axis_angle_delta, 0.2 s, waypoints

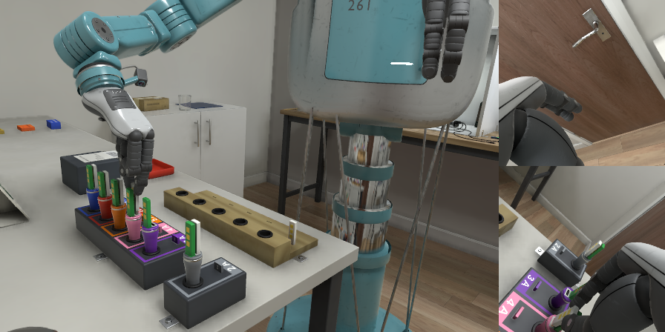R 532 -278 128, 1 0 -100, 43 90 1, 1, tips 16 35 124, 17 57 125, 7 45 63. L 463 92 310, 0 0 -100, -100 0 0, 96, tips 15 12 123, 21 -106 124, 4 -106 125. Base. Camera 947 70 313, -89 -36 -28, -39 92 4

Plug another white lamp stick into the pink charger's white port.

right position: -0.2 -0.2 -0.9; rotation: -0.53 0.85 0.00 0.7; gripper: 0.0; thumb: 0.3 2.2 -0.9; index: 0.3 -2.1 -0.9; middle: 0.0 0.0 0.1
left position: 0.0 0.0 0.0
base: 0.0 0.0 0.0
